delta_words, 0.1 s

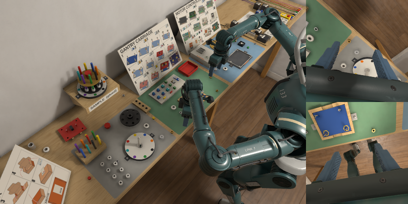R 328 888 919, 0 100 0, 68 0 73, 69. L 153 905 628, -1 100 -1, -25 -1 -97, 68. Base. Camera 1946, 0 78 62, 100 0 0

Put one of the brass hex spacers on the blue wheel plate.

R right 23 down 55 away 15 cw 7 tipright 1 close 40 L left 26 down 47 away 18 tipleft 1 close 40
